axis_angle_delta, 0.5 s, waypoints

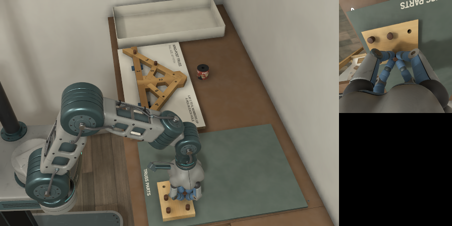R 524 -94 49, 0 0 -100, 75 66 0, 11, tips 0 -16 158, 15 0 158, 0 15 158, -15 0 158. Base. Camera 472 -750 1115, 1 68 -73, 100 -3 -2

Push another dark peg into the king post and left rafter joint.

position: 0.0 0.0 0.0; gripper: 0.0; thumb: 0.0 2.3 -1.4; index: -3.3 0.0 -2.3; middle: 0.0 -3.1 -2.2; ring: 3.2 0.0 -2.2
base: 0.0 0.0 0.0
